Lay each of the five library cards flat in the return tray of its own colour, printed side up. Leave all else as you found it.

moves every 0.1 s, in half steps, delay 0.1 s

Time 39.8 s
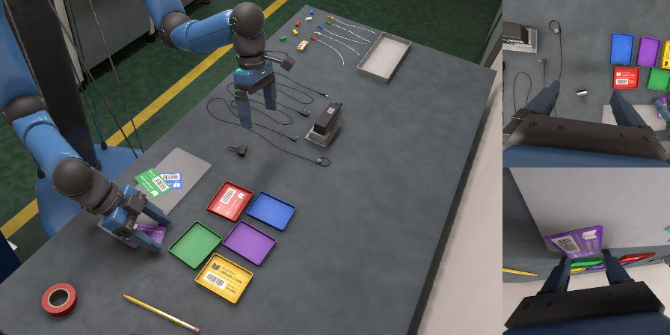C547 R465709387573568489516498599061e374684455 L516677454519595474441490420094e459662521

R500500500497500500495
R500500500497500500500
hold
hold
R500500500500500500495
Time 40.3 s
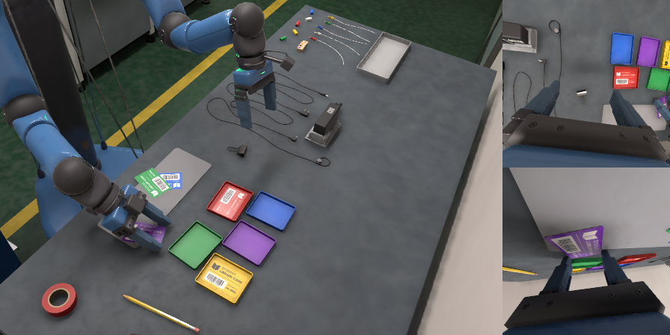C547 R465709387572568488516500599056e374684455 L516677454519595474441490420094e459662521

hold
R500500500500500500495
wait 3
R500482500
R504462499
R523450497499504498500
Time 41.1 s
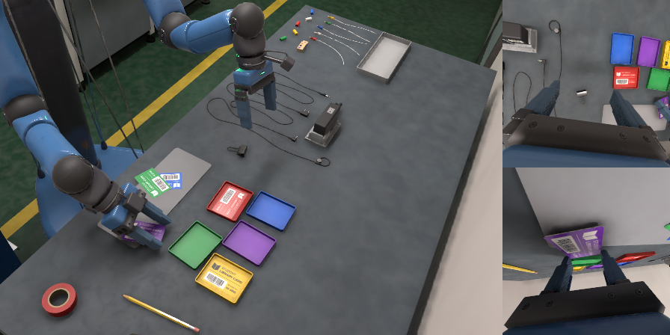C547 R465706387572568488516500599053e374684455 L516677454519595474441490420094e459662521

R546450496500510497500
R569462493499514496500
R585480491498516494500
R591490489498518494500
R591496489499520493500
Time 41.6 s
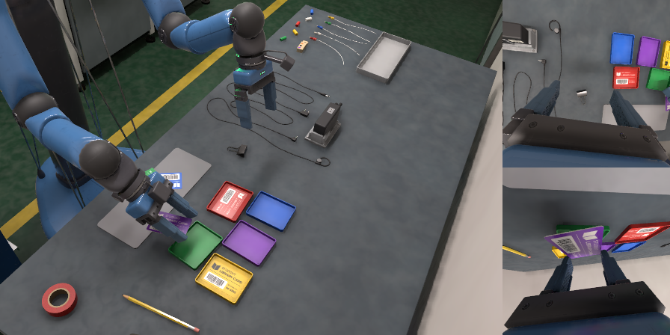C547 R485697384573565478529500596053e386678451 L516677454519595474441490420094e459662521

R592500490497520493500
R592502490497520493500
R592504490497520493500
R589508490498518494500
R579512490496516495500
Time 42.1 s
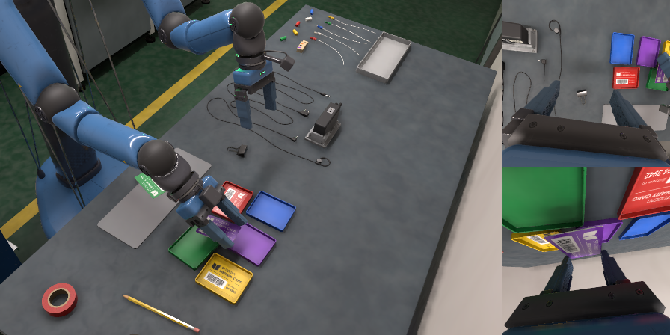C547 R510698381571560464546500589053e402668448 L516677454519595474441490420094e459662521

R568516492496514495500
R547518495497510497500
R527518499499506498500
R510512500
R502502499
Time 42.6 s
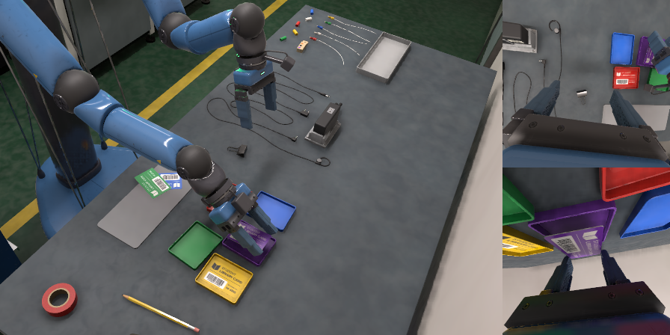C547 R522702380570557457553500585053e413658446 L516677454519595474441490420094e459662521

hold
hold
R500510500
R500520500
R499518498
R499510498500502500510
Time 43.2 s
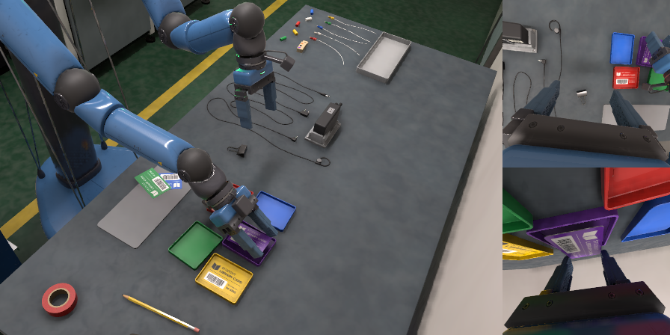C547 R522705380570557457553500585053e413657446 L516677454519595474441490420094e459662521

R500504500500502500508
R501500502500500500500
hold
hold
hold
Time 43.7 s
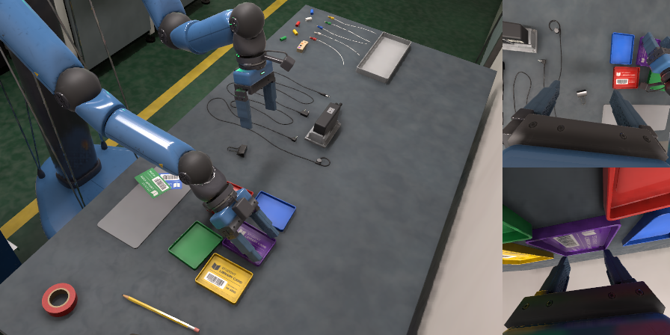C547 R522706380569557456553500585061e414657445 L516677454519595474441490420094e459662521

hold
hold
R488486507500494500508
R475474517501486502516
R457472532503476503500
R441474545502466506518
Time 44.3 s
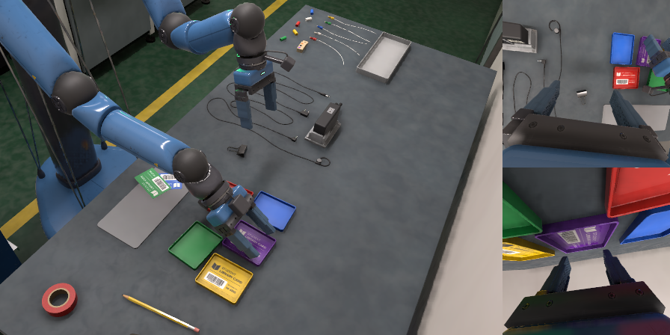C547 R518702382572558462547500588075e407665448 L516677454519595474441490420094e459662521

R427480556502458509500
R422484563502452509508
R420490564501450507500
R420494564501452507500
R419496565502452509500
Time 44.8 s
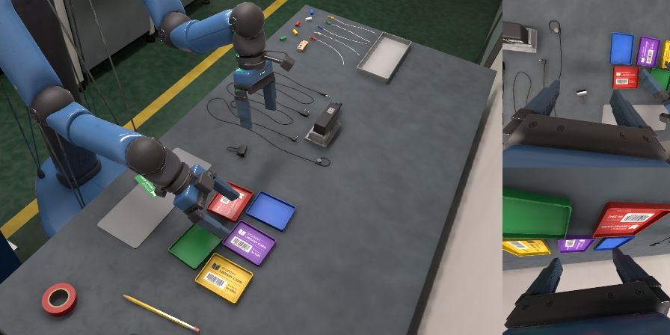C547 R498698398576564493508501600094e390677451 L516677454519595474441490420094e459662521

R417498566499450508500
R416502565499450508500
R416506565499452508500
R416508565499452508500
R418510564496452508500
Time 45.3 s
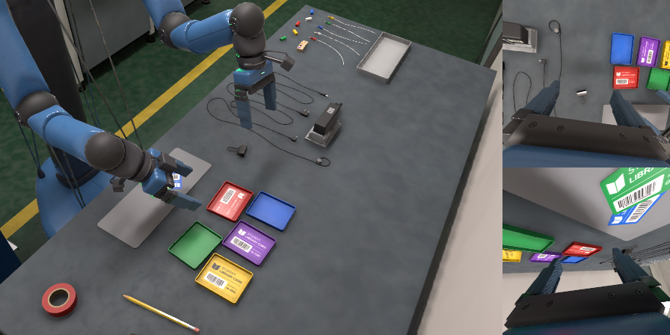C547 R475698416567570525464502593094e380682455 L516677454519595474441490420094e459662521

R427514556496456508500
R436520549498464507500
R455522534498474504500
R473522521500484503500
R488514510501492502500
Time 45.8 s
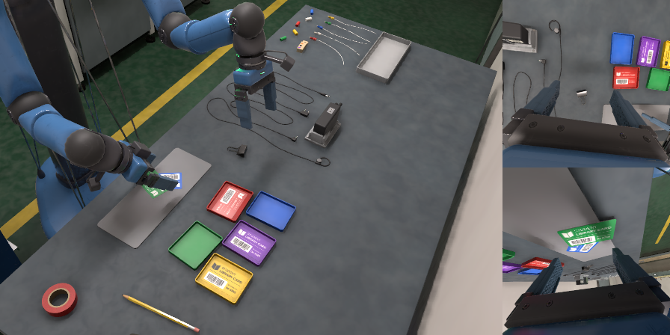C547 R458703429552574542435502576094e375684459 L516677454519595474441490420094e459662521

hold
hold
hold
R503510503
R504522505500500500495
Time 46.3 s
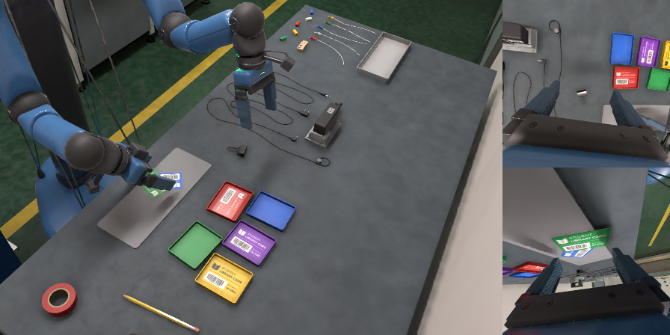C547 R457705429551574544434501575094e375684459 L516677454519595474441490420094e459662521

R503522503
R501514502
R501506502
R501504502498500501495
hold
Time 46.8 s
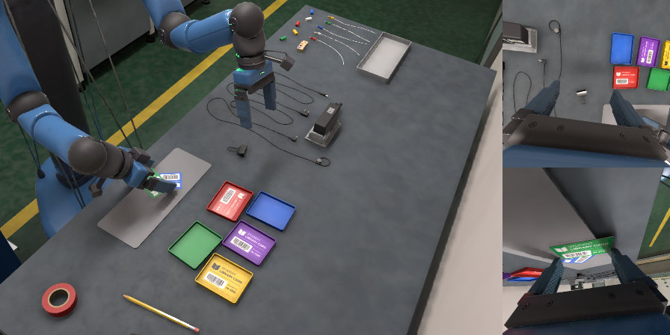C547 R458708430551574543434502575086e374685460 L516677454519595474441490420094e459662521

R501502502501500502496
hold
hold
R500496500
R502490499501506502500
R511490491500518500500
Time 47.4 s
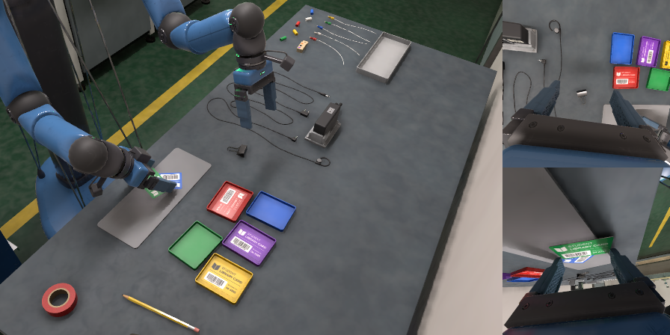C547 R458708430551574543435501576085e374685460 L516677454519595474441490420094e459662521

R517496486499528498500
R517498483499534498500
R517500483500536500500
R517498483500536500500
R517500483499536498500
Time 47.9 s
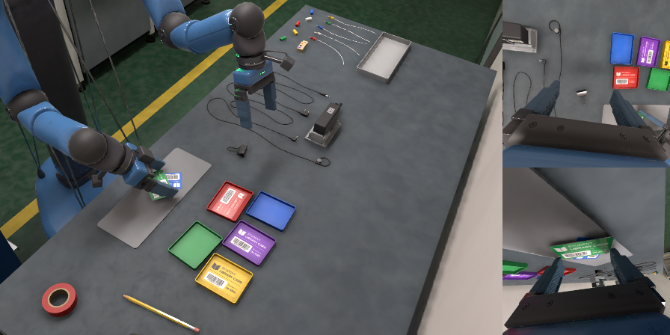C547 R463707425562575525462501592085e371686464 L516677454519595474441490420094e459662521

R517500483499536498500
R517498483500536500500
R517498483500534500500
R513500487499526498500
R506500495499512498500
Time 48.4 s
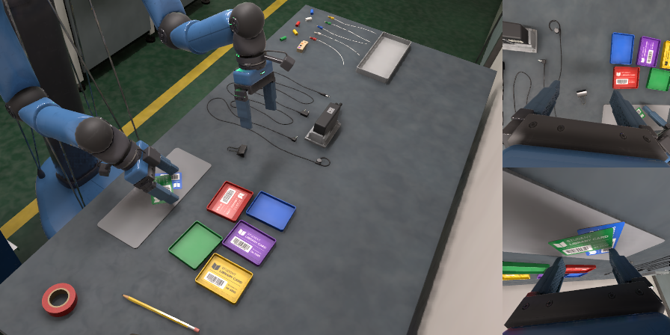C547 R468707421567574504492502600082e370687468 L516677454519595474441490420094e459662521

hold
R500498500500500500500
hold
hold
hold
hold
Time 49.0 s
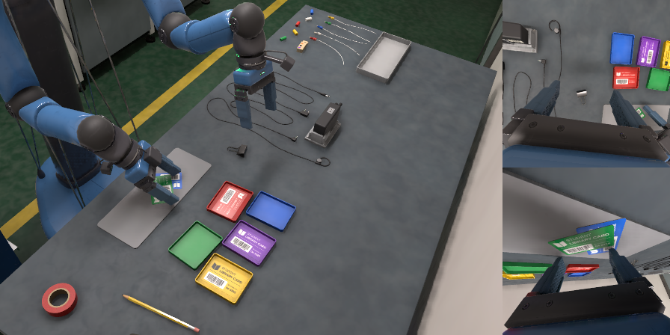C547 R468707421567574503493502600082e370687468 L516677454519595474441490420094e459662521

hold
hold
hold
hold
hold
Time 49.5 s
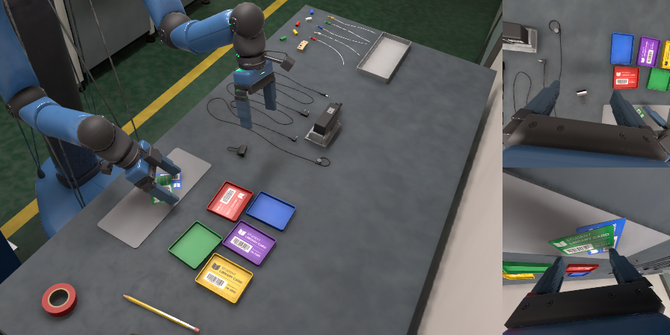C547 R468707421567574503493502600082e370687468 L516677454519595474441490420094e459662521

hold
R500500500500500500512
hold
hold
hold
hold
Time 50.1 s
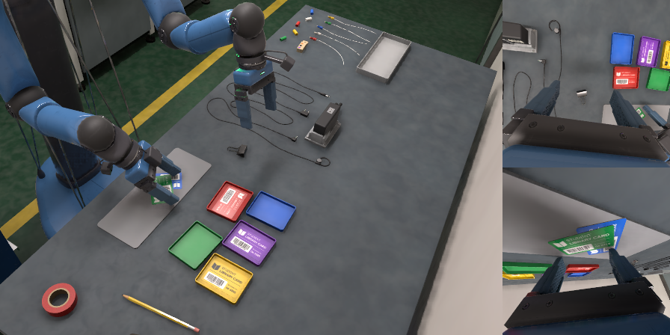C547 R468707421567574503493502600094e370687468 L516677454519595474441490420094e459662521

hold
R498494501
R498486501
R500480500
R500480500
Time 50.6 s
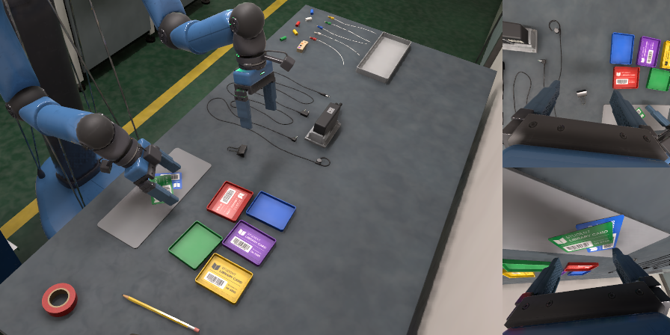C547 R468705421567574503493502600094e370687467 L516677454519595474441490420094e459662521

R500484500
hold
hold
hold
R495506504502490493500
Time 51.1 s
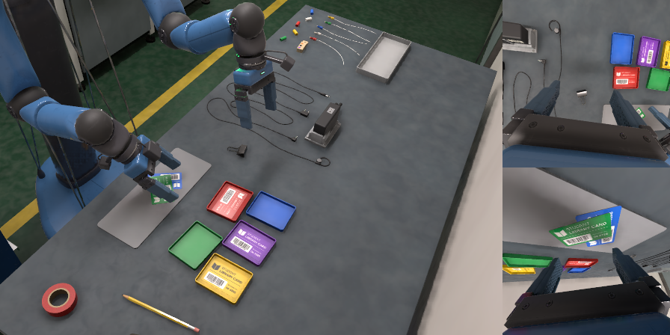C547 R468703421567574503493502600094e371687467 L516677454519595474441490420094e459662521

R491514508506482485500
R488518507506478482500
R489518506506480485495
R494518505505488491500
R498516501
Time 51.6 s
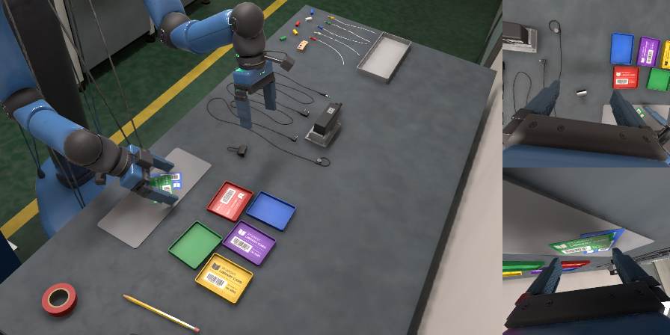C547 R466707422574565518477499597094e367688467 L516677454519595474441490420094e459662521

R500510500
R500506500500500500495
hold
R500506500
hold
R498506501500502503496
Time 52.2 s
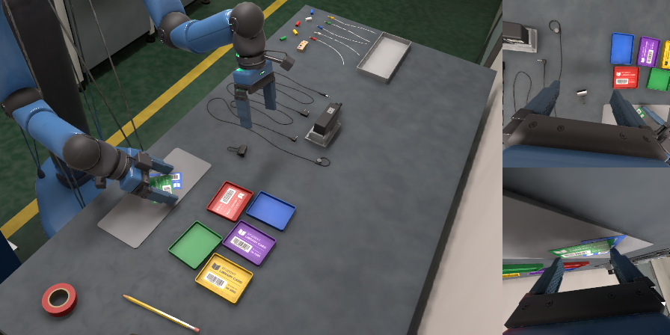C547 R466708422575563519477499597086e367688467 L516677454519595474441490420094e459662521

R496504501500510503500
R490504503500520503500
R483504504500528500500
R478504505500536500500
R478506505500538503500
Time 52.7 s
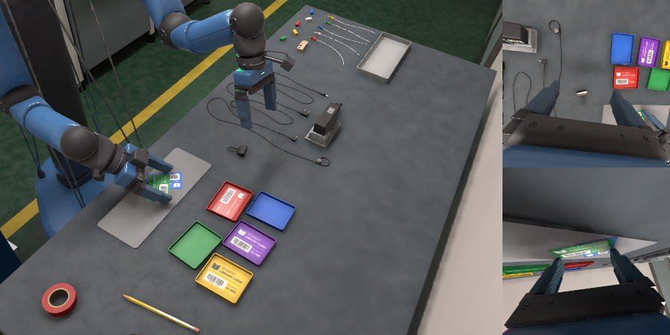C547 R463708423577563506493499600086e363689472 L516677454519595474441490420094e459662521

R478506505500538503500
R480504503501538502500
R478504502501540502500
R477504503501540502500
R475504504501538502500
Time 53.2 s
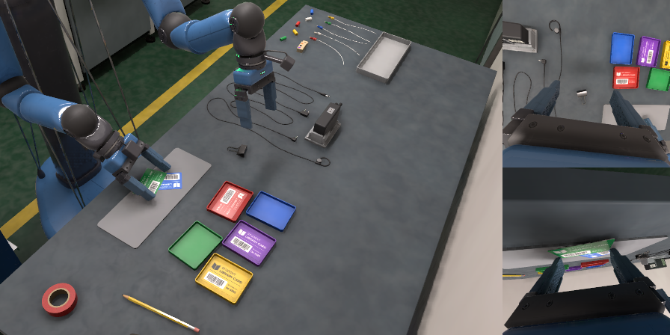C547 R457708424573564475533500594086e351690483 L516677454519595474441490420094e459662521

R480504503503532500500
R484504503503526500510
R491504502500516500500
hold
hold
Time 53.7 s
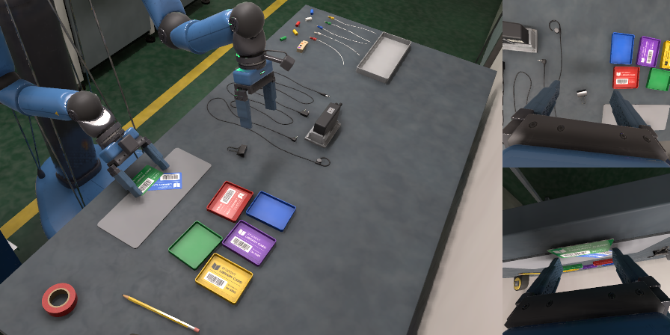C547 R454708425567564461550500587094e347690485 L516677454519595474441490420094e459662521

hold
hold
R491500502
R482498509
R471496515
R467498519
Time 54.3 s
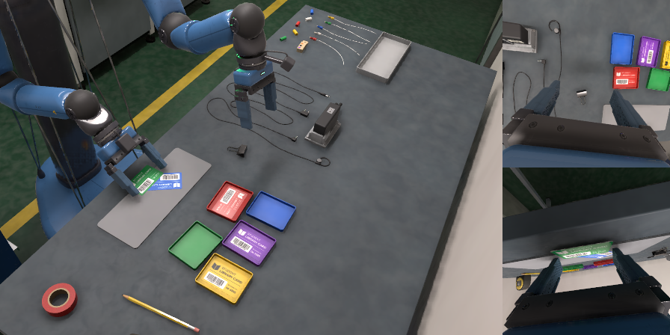C547 R450708426566564462550500586094e343689487 L516677454519595474441490420094e459662521

R476504514
R491508508
R498506501
hold
hold
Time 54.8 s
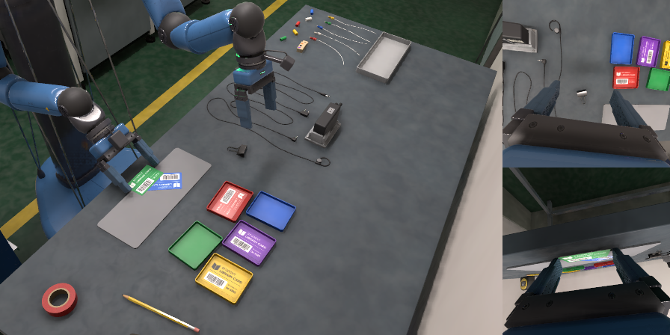C547 R447709428567564462550499586094e339689489 L516677454519595474441490420094e459662521

R500500500500500500495
hold
hold
R500500500500500500495
hold
R500500500500500500495
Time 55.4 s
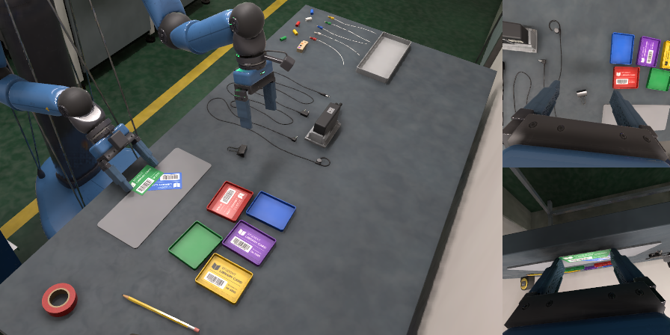C547 R447709428566564461550500586086e340689489 L516677454519595474441490420094e459662521

hold
hold
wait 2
R500482500
R503462497501500502500
R516450482501500504500
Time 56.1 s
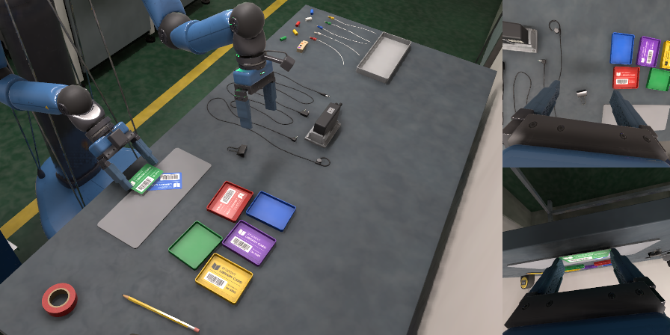C547 R447705428566564462550500586085e341689488 L516677454519595474441490420094e459662521

R530450463502502506500
R543464445506504508500
R554482433506504511500
R559492427506504511500
R556496426507504512500
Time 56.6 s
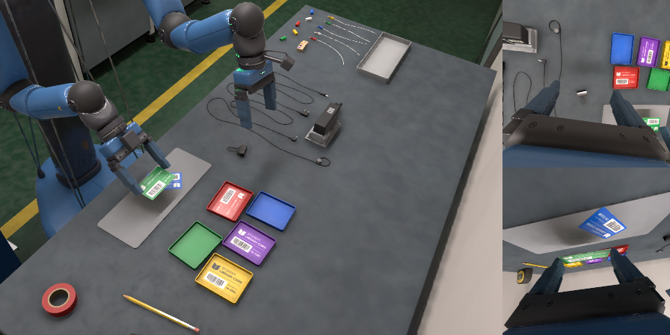C547 R458697415561570463552500585085e359690478 L516677454519595474441490420094e459662521

R555500428507504512500
R556504429506506511500
R558506428506506511500
R556510429506504511500
R551512436506504508500
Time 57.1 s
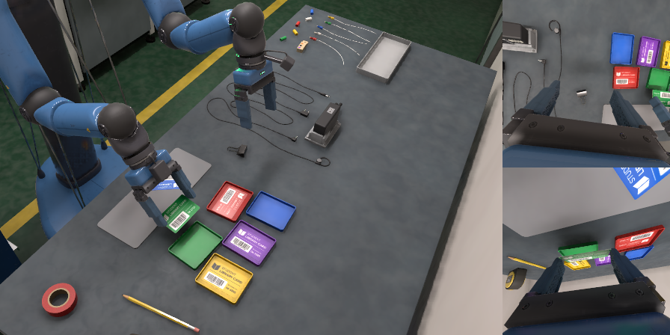C547 R474698394551579465556500583085e382683460 L516677454519595474441490420094e459662521

R541516446505504506500
R528518462504502505500
R517518479503502503500
R507510492
R502502499
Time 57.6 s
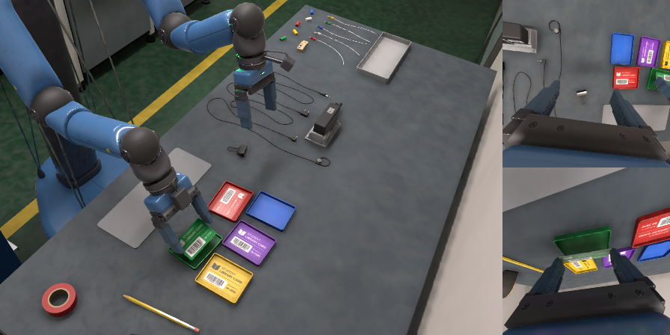C547 R483703383545583468558500581085e394674450 L516677454519595474441490420094e459662521

hold
hold
R500510500
R500520500
R500518500
R500512503500500500510
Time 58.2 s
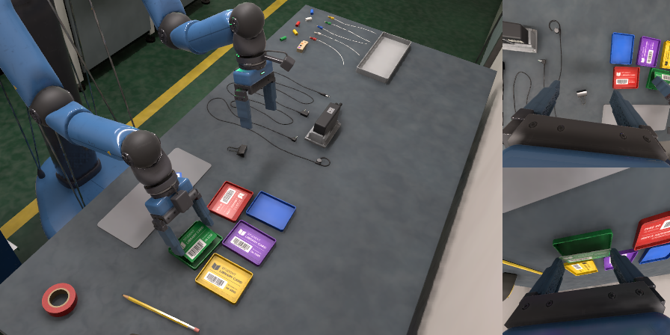C547 R483706383546583468558500581085e394674450 L516677454519595474441490420094e459662521

hold
R500500500
hold
hold
hold
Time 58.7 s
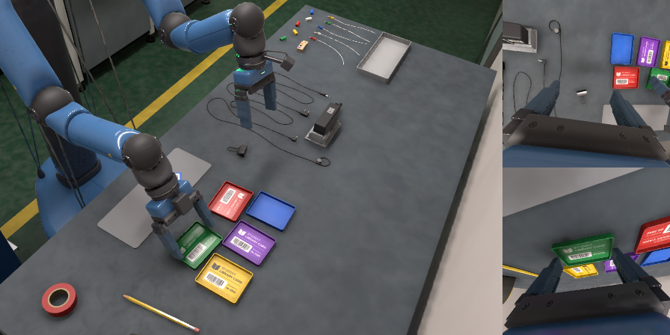C547 R483707383545583468558500581094e394674450 L516677454519595474441490420094e459662521

R496484511499494498495
R493468526497488497500
R484464551496476495500
R478468574495464491500
R474478593496458488500
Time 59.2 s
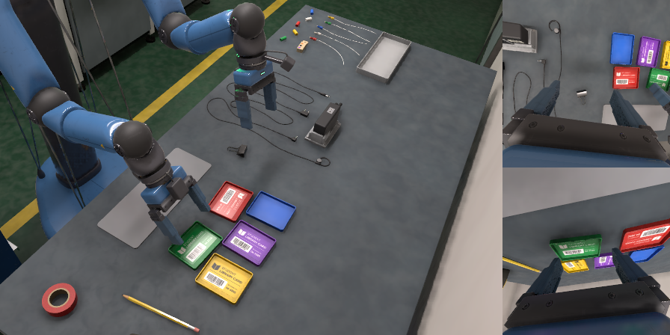C547 R480700394554580474543500590089e388679455 L516677454519595474441490420094e459662521

R471488601496454485495
R469496605496450485500
R467504603499450486495
R471514592500456487500
R477520577501462489495
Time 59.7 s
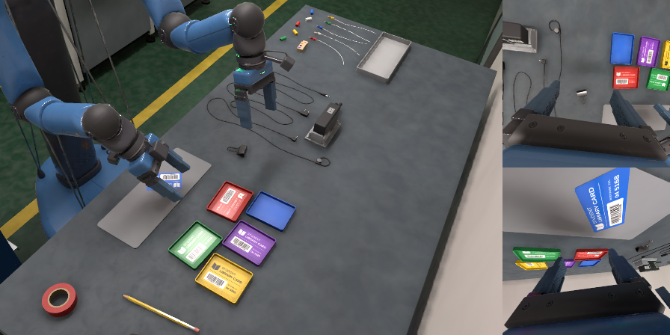C547 R471699421570571499501500600079e372687467 L516677454519595474441490420094e459662521

R484524554501474492500
R490524529501486494495
R496516514
R500506503500498500496
hold
